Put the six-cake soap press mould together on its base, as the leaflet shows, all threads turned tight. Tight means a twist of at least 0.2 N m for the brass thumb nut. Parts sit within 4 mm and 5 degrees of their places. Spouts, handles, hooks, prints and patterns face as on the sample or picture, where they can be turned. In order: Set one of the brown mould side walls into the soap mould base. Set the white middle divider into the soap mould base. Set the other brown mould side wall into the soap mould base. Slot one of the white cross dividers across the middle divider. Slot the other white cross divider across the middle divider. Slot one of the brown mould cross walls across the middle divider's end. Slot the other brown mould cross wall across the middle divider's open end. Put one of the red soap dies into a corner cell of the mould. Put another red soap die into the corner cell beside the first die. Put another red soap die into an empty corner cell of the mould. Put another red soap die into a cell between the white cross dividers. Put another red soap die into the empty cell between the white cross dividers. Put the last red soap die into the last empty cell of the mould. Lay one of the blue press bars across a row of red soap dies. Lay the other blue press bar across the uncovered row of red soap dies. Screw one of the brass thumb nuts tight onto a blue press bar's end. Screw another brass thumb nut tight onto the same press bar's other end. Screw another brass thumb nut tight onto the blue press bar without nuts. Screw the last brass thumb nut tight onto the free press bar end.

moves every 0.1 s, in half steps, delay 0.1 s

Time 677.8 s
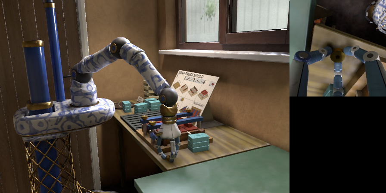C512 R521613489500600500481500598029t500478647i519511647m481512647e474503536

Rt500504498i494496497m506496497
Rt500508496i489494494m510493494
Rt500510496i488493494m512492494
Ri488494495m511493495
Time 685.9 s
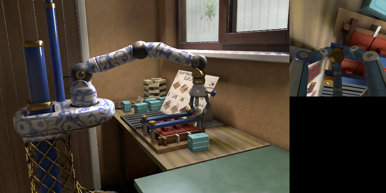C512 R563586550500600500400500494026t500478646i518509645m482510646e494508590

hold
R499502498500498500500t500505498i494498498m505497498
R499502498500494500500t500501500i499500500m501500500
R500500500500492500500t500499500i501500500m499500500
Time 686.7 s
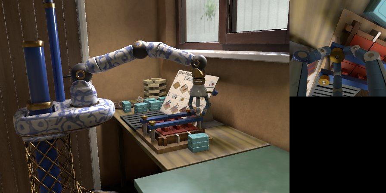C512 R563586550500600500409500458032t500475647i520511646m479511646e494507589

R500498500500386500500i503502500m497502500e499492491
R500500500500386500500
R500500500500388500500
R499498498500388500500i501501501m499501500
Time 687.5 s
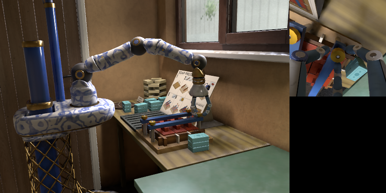C512 R563586550500600499548500412039t500472647i524513647m476514646e492502583

R502500499500388500500
R500500500502388499500
R499498498500386500500e496494486
R499500498500386500500
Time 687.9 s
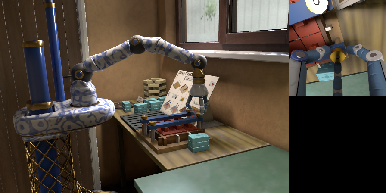C512 R563586550500600500597500475039t500472647i524514647m476514646e491501580

R500500500500386500500
R500498500500388500500
R500498500500388500500
R498500501500386500500
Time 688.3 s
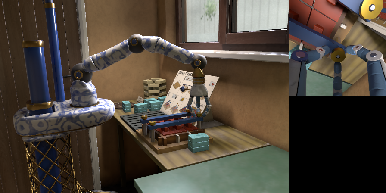C512 R563586550501600500584500554039t500472647i524514647m476514646e490499576

R500500500500386500500
R500500500500388500500
R500500500500388500500
R500500500500386500500
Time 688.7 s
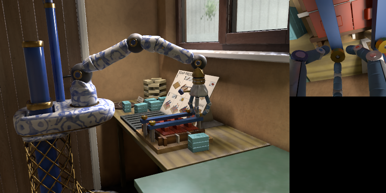C512 R563586550500600500518500598039t500472647i524514647m476514646e489499571

R500498500500386500500e498500485
R500498500500388500500
R500500500500390500500t500503500i497498500m502499500
R500500500500400500500t500505500i495497500m504498500
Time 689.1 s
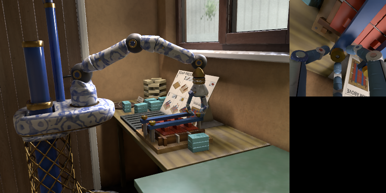C512 R563586550500600500441500581039t500473647i524514647m476514646e488499568

R498500501500414500500t500505500
R498500501500444500500t500505500i495497500m504498500
R499500498502474499500t500505500i495497500m504498500
R500500500502490499500t500499500i495497500m504498500
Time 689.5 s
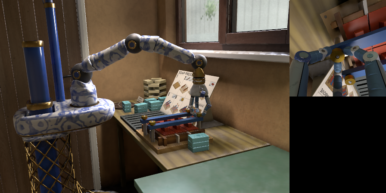C512 R563586550500600500412500548028t500478647i518511647m480512647e487499565

R498500501500502500500t500502499i498498499m502499499
R501500502500542500500t500506497i493496496m506496497
R501500502500586500500t500511496i489494494m511494495
R500500500500610500500t500511495i487493493m512493494
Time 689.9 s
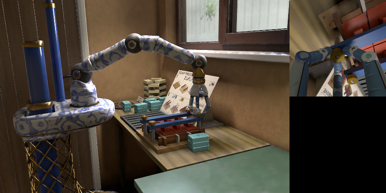C512 R563586550500600500429500571026t500479646i518510647m481511646e488499566

R500500500500614500500t500510496
R500500500500614500500
R500498500501614502500
R500498500501614502500
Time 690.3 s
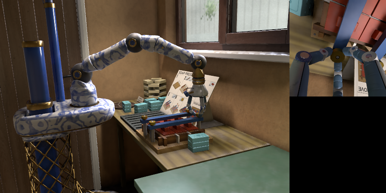C512 R563586550501600500504499600025t500479646i517510646m482511646e489499570

R500500500498612501500e507504528
R500500500498612501500
R500500500500614500500
R500500500500614500500
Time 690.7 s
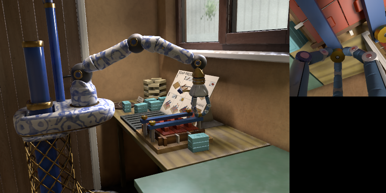C512 R563586550500600500576500565025t500479646i518510646m482511646e490499575

R500498500500614500500i487494494m510492495
R500500500500614500500
R499500498500612500500
R499500498500612500500
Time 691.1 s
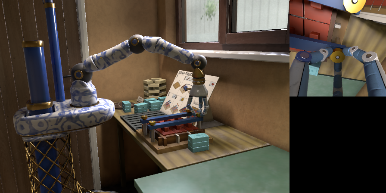C512 R563586550500600500599500488025t500480646i517510646m482511646e491500579

R499500498500614500500
R499500498500614500500
R499500498500614500500
R499500498500614500500e508514521
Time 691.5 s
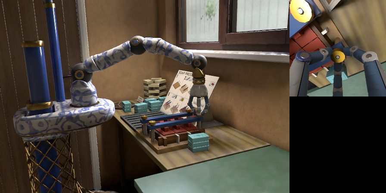C512 R563586550500600500559500419025t500479646i517510646m482511646e492502582

R499500498500614500500
R498500501498612501500
R498500501500614500500
R497500499500614500500
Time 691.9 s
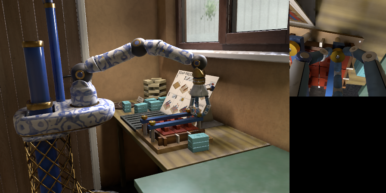C512 R564586550500600500481500402025t500479646i517510646m482511646e493505586

R497500499500614500500
R498500501500614500500
R498500501500612500500
R498500501501612502500
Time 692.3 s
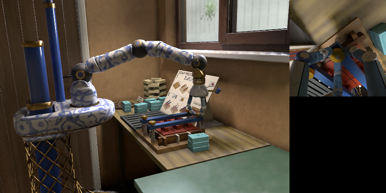C512 R563586550500600500415500447025t500479646i517510646m482511646e494507588

R498500501501614502500
R498500501500614500500e506514515
R498500501498606501500
R499500503498568501500
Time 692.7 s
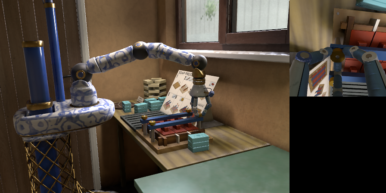C512 R563586550500600500403500525025t500479646i517510646m481510646e495510591

R501500502500526500500
hold
hold
R500500500500498500500t500505498i493497497m505496498
R500500500500494500500t500499500i499500500m500499500
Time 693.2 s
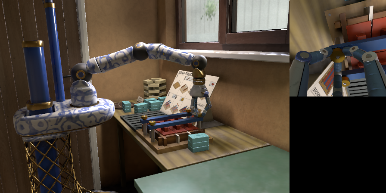C512 R563586550500600500407500536025t500479646i517510646m482510646e495510591

R501500502500492500500i501500500m499500500
R501500502500482500500t500499500i501501500m499501500
R500500500500448500500t500498500i502501500m498501500
R500500500500410500500t500497500i502501500m497502500
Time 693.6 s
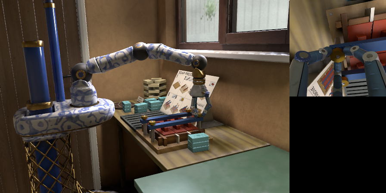C512 R563586550500600500403500525029t500477647i519512647m480511646e495509591

R500498500500390500500t500495500i506502500m496503500
R500498500500386500500m497502500
R499498498500386500500i503502500e498492492
R500500500500388500500
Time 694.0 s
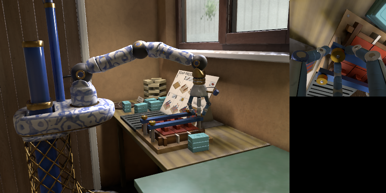C512 R563586550500600500413500450039t500472647i524513647m476514646e494507588

R499500503500388500500
R500500500500386500500
R499498498501386502500
R499498498501386502500
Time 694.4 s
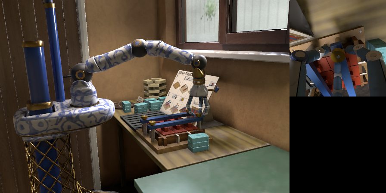C512 R563586550500600499478499403040t500472647i524514647m476514646e493505586

R499500498502386499500
R500500500502388499500
R500500500500388500500
R500500500500386500500e497494490
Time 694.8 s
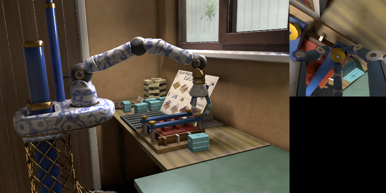C512 R563586550500600500556500417040t500472647i524514647m476514646e492502582

R500498500500386500500
R500498500500388500500
R500500500500388500500
R498500501500386500500
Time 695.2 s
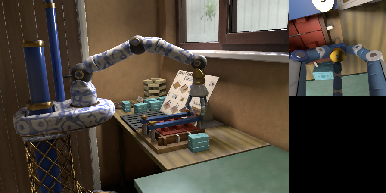C512 R563586550500600500599499485040t500472647i524514647m476514646e491501579

R500500500500386500500
R500498500500386500500
R500498500500388500500
R499498498500388500500
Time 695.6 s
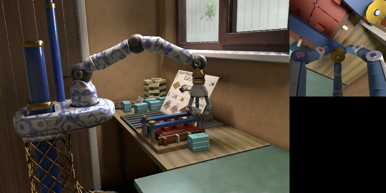C512 R563586550501600500578500562040t500472647i524514647m476514646e490499575

R500500500500386500500
R500500500500386500500
R500500500500386500500
R500500500500388500500
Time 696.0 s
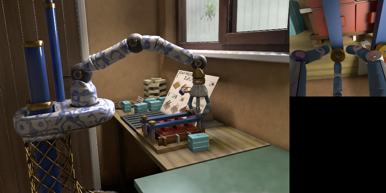C512 R563586550500600500508500600040t500472647i524514647m476514646e489499570

R500500500500388500500e497500488
R498500501500388500500t500503500i497498500m502499500
R498500501500398500500t500505500i495497500m504498500
R499500498500416500500t500505500
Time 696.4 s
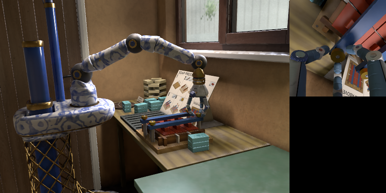C512 R563586550500600500433500574037t500473647i523514647m477513646e488499567

R500500500500446500500t500505500i495497499m504498500
R500500500500474500500t500505500i495497499m504498500
R500500500500488500500t500501500i495497500m504498500
R500500500500502500500t500502499i499499499m501499499
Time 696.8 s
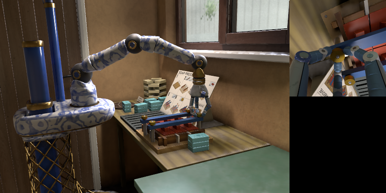C512 R563586550500600500412500548028t500478647i519511647m480511647e488499566

R500500500500544500500t500506497i494496497m506497497
R500500500500586500500t500510496i490494494m510494495
R500500500500608500500t500511496i487493494m512493494
R498498501500614500500
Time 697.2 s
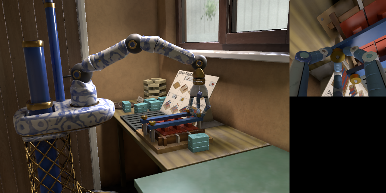C512 R563587550500600500437500578026t500479646i518511646m481511646e488499568

R498498501500614500500
R500498500500614500500i489492494
R500498500500614500500
R500498500500614500500
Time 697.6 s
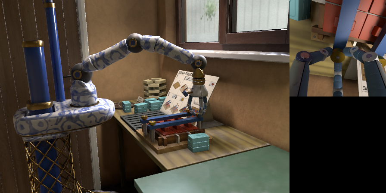C512 R563587550500600500514500599026t500479647i517511646m481511646e489499572

R500498500500614500500
R500500500500614500500
R500500500500614500500e508508525
R500498500500614500500
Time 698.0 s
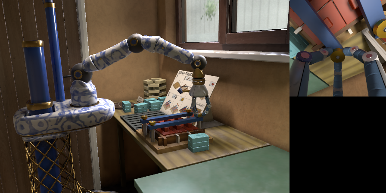C512 R563587550501600500583500556026t500479647i518510646m482511646e490500576

R500498500500614500500
R500498500500614500500
R500498500500614500500
R500500500500614500500
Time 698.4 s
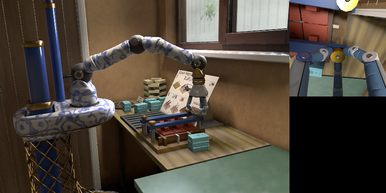C512 R563587550500600500597500477026t500479647i518510646m482511646e491501580

R499500498500614500500
R499498498500614500500
R499498498500614500500i487493494m511492495
R499500498500614500500
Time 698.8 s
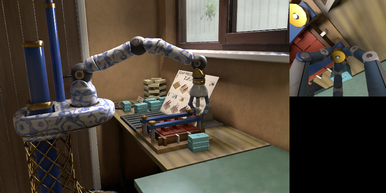C512 R563587550500600500549500413026t500479647i518510646m482511646e492503583

R500500500500614500500
R500498500498614501500e507514519
R498498501498614501500
R498500501500614500500
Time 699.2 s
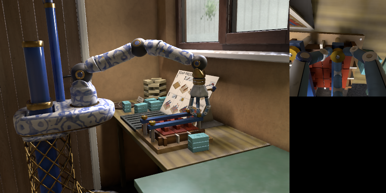C512 R564587550499600500470500405026t500479647i518511646m481511646e493506587

R497500499500614500500
R499500498500614500500
R500500500500614500500
R498500501500614500500e505516516
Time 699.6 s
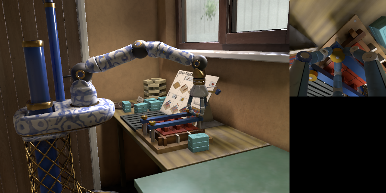C512 R563587550500600500409500458026t500479647i517511646m481511646e494508589

R498500501498614501500
R498500501498606501500
R500498500500568500500
hold
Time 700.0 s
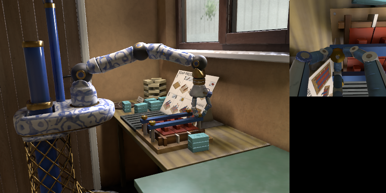C512 R563587550500600500406500533026t500479647i517510646m481510646e495510591

R500500500500504500500
hold
Rt500507497i491495496m509495496
R500498500500498500500t500503499i497498499m503498499
R500498500500494500500t500499500i501500500m499500500
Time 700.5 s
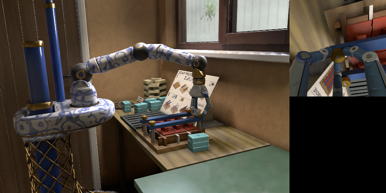C512 R563587550500600500407500537026t500479647i518511646m481511646e495510591

R500500500500492500500t500499500i501501500m499501500
R500500500500484500500t500498500i501501500m499501500
R500500500500450500500t500498500i502501500m498501500
R498500501500412500500t500494500i505502500m495503500
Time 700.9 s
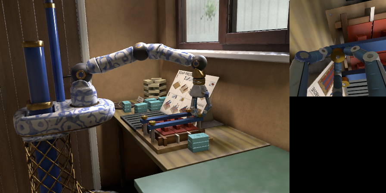C512 R563587550500600500404500527030t500477647i519512647m480512647e495510591

R498498501500394500500
R500498500500390500500m498502500
R500500500500390500500
R500500500500390500500e500494493
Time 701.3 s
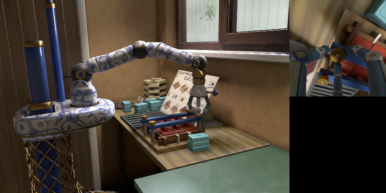C512 R563587550500600500411500454040t500471647i524514647m476514647e494507588

R500500500500390500500
R500500500500390500500
R500498500500390500500
R500498500500390500500
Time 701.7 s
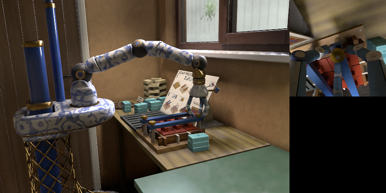C512 R563587550500600500471500404040t500471647i524514647m476514647e493505586

R500500500501390502500
R500500500501390502500
R500498500502390499500
R498498501502390499500
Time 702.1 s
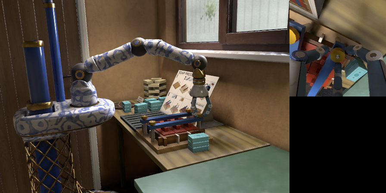C512 R563587550500600499549500413040t500471647i524514647m476514647e492503583

R498500501500390500500
R500500500500390500500e498496489
R500498500500390500500
R500500500500390500500
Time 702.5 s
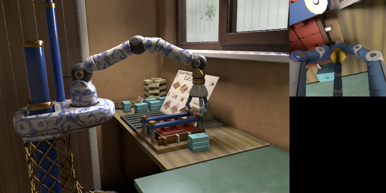C512 R563587550500600500596500474040t500471647i524514647m476514647e491501580

R499500498500390500500
R500500500500390500500
R500498500500390500500
R500498500500390500500
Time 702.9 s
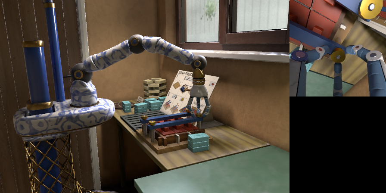C512 R563587550500600500586500551040t500471647i524514647m476514647e490500576

R500500500500390500500
R500500500500392500500t500504500i497498500m502498500
R500500500500400500500t500506500i495497500m504497500
R499500498500416500500t500506500m504497500
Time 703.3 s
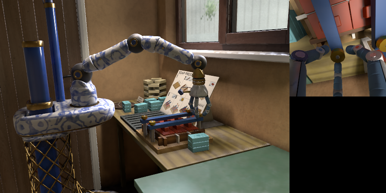C512 R563587550500600500525500597037t500473647i523513647m477514647e489499572

R500500500500446500500t500506500i495497500m504497500
R500498500500474500500t500506500i495497500m504497500
R500500500500488500500t500502499i499499499m501500499
R500500500500500500500t500505498i494496497m506498498
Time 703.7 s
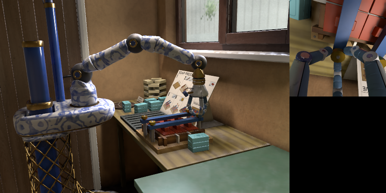C512 R563587550500600500490500600028t500479648i519511648m480511647e489499570

R500500500500540500500t500508496i490493494m511495495
R499500503500580500500t500510495i487492493m514493493
R499500503500602500500m513492494
R500498500500606500500i487494494m512493494
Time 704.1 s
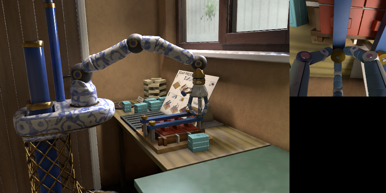C512 R563587550500600500526500596026t500479646i519510646m481511646e489499572

R500498500500604500500t500510496e505504525
R500498500500604500500
R500498500500606500500
R500498500500606500500
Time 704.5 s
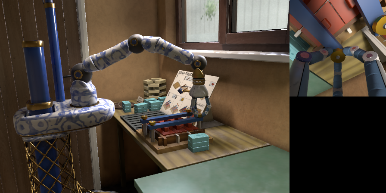C512 R563587550500600500586500551026t500479646i518510646m481511646e490500577

R500498500500604500500
R500498500500604500500
R500498500500604500500
R500498500500606500500
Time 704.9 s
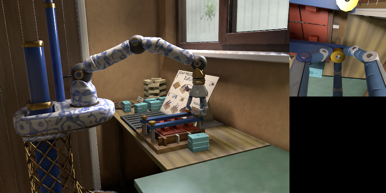C512 R563587550500600500598500478026t500480646i518510646m481511646e491501580

R502498499500606500500
R500498500500598500500
R499498498500562500500
R499498498500524500500
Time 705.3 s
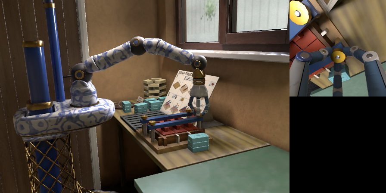C512 R563587550500600500560500420026t500479646i518510646m481511646e492503583

hold
hold
R500498500498526501500t500512495i484493493m514491493
R498498501498552501500t500519490i476488486m523487486
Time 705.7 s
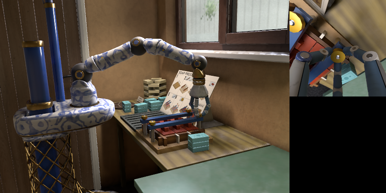C512 R563587550500600500554500416026t500479646i518510646m481511646e492503583

R498498501500566500500t500522488i472486482m526485483e503506517
R499498498500566500500
R499498498500566500500
R499498498500566500500
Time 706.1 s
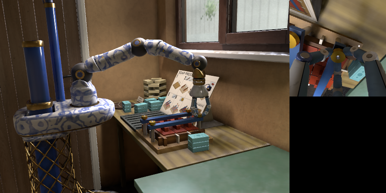C512 R563587550499600500511500401025t500481646i518510646m481510646e493505585

R499498498500566500500
R499498498500566500500
R499498498500566500500
R499498498498566501500t500521489i470490482
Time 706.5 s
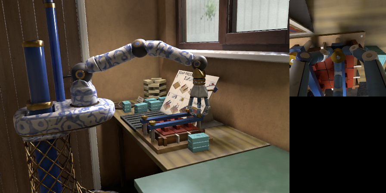C512 R563587550500600500464500407024t500481646i520507646m483512645e494506587

R499498498498566501500m523482484
R499498498500566500500i468493482m522481484
R499498498500568500500
R499498498500566500500i467494482m520478484
